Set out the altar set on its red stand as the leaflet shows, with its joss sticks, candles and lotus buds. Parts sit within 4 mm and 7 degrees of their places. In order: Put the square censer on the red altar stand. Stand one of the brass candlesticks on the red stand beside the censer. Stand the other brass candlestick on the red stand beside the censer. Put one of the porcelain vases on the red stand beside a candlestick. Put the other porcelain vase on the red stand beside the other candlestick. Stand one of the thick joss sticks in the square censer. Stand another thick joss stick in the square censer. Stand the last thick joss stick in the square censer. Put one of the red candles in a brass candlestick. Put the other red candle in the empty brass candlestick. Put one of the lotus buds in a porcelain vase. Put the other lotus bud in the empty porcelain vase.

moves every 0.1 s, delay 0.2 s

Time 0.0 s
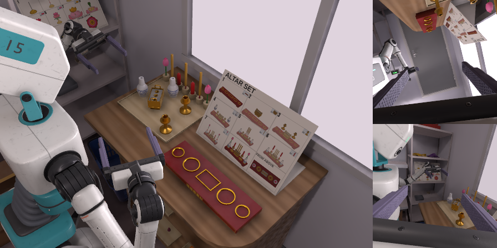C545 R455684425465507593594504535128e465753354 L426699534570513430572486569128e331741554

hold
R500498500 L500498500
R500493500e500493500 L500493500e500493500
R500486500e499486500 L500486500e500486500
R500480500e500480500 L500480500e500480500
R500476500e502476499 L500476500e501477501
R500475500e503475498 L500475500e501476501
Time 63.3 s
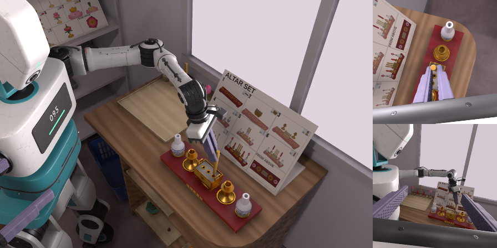C545 R417649362552507585585504448128e367718312 L524722434531594488461501408011e469670509

L500501500500500500517
hold
hold
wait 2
L500499500
hold
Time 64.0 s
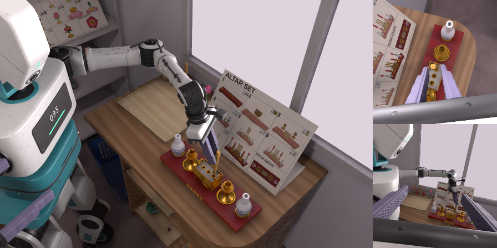C545 R417649362552507585585504448128e367718312 L524722434531594488461501408028e469670509

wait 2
L492491504
L484481509
L481474517500497500500e494485520
L481472526500493500504
L480479538500491500500
L479489548500490501500
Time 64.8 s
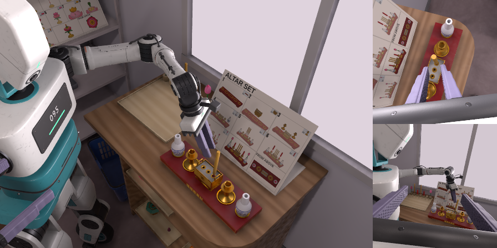C545 R417649362552507585585504448128e367718311 L516712441532594489465501406028e467665517

L480495553500489501500
L483498554500490501500
L485501555500490501500
L486502556500490501500
L488502556501491500500e466500537
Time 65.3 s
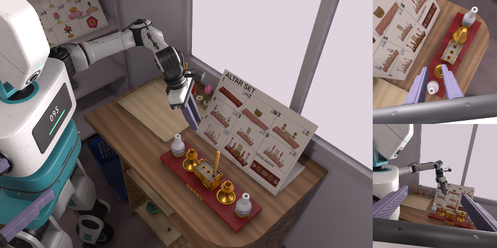C545 R417649362552507585585504448128e367718311 L507708466534594494482500402032e454666539

L490502556501491500500
L492502555500491501500
L493503556500491501500
L494503556501491500500
L495503556501490500500
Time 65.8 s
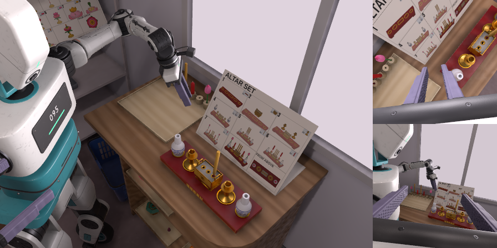C545 R417649362552507585585504448128e367718312 L501710500534594500501500400032e434667557

L496503556500490500500
L496503557500491500500
L495504557501491500500
L495505556501490500500
L494506556500490500500
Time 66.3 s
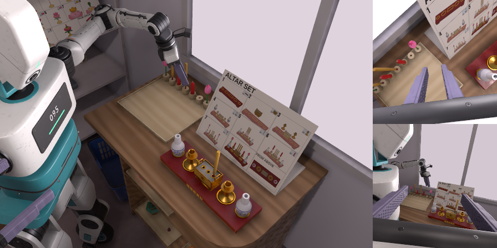C545 R417649362552507585585504448128e367718312 L498711527534594505517500401032e414667566

L494506555500490500500
L493508552501490500500e480501504
L493509547501491500500e483502503
L495512537500492500500e487502502
L496514525500493500500
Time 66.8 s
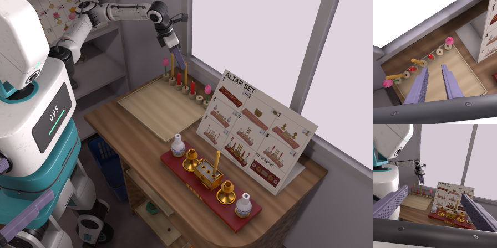C545 R417649362552507585585504448128e367718312 L494715557532594512535500406032e400667568

L498510512501496500500
hold
L500500500
hold
L501502500
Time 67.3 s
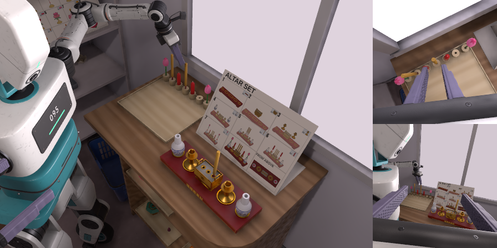C545 R417649362552507585585504448128e367717312 L492720566531594515542500409032e398667568

L504513502
L508524504
L510529504
L510527504499500499488
L507520503
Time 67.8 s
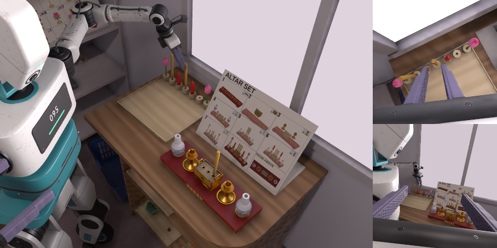C545 R417649362552507585585504448128e367718312 L495728568531594515542501409032e400667568

L503512502500500500500
L502505500
hold
hold
L499500500500500500489
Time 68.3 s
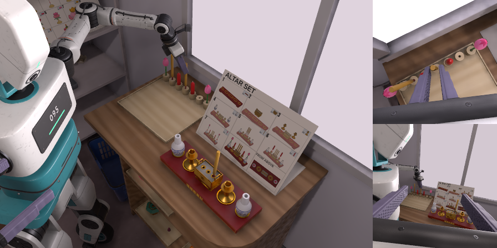C545 R417649362552507585585504448128e367717312 L497734568531594514542500409020e402667568

hold
hold
L500500501
hold
hold
L500487501
